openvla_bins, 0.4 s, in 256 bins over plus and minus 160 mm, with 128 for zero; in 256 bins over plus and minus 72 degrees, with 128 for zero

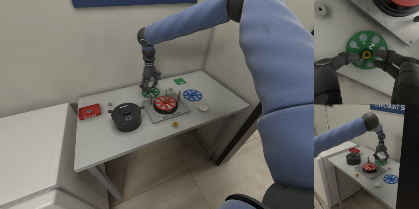R -46 -114 913, 1 73 68, -62 54 -57, 36, tips 0 -30 159, 15 28 160, -15 28 161. Base. Head -13 43. Camera 570, 0 -73 -68

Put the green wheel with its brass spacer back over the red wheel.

127 142 141 128 128 128 56 128 129 128 128 127 128 128 127 128 128 128 128 128 128
